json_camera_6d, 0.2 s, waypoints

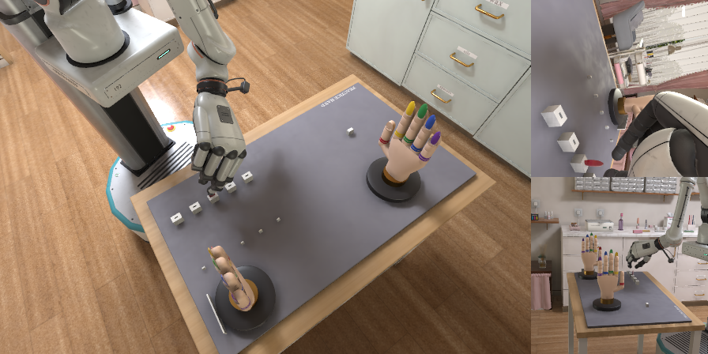R -132 12 670, -42 80 42, 57 60 -56, 4, tips 21 48 176, 22 85 178, 9 62 105, -14 57 94, -30 55 85. Base. Camera 1373, -8 -52 -85
{"arm": {"position": [-0.132, 0.012, 0.670], "rotation": [0.700, -0.006, 0.714, 0.575, 0.598, -0.559], "gripper": 0.004, "thumb": [0.021, 0.048, 0.176], "index": [0.022, 0.085, 0.178], "middle": [0.009, 0.062, 0.105], "ring": [-0.014, 0.057, 0.094], "little": [-0.030, 0.055, 0.085]}, "base": [0.000, 0.000, 0.000]}

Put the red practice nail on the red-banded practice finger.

{"arm": {"position": [-0.131, 0.014, 0.674], "rotation": [0.700, -0.003, 0.714, 0.572, 0.601, -0.558], "gripper": 0.004, "thumb": [0.021, 0.049, 0.176], "index": [0.022, 0.084, 0.178], "middle": [0.009, 0.062, 0.105], "ring": [-0.014, 0.057, 0.094], "little": [-0.030, 0.055, 0.085]}, "base": [0.000, 0.000, 0.000]}
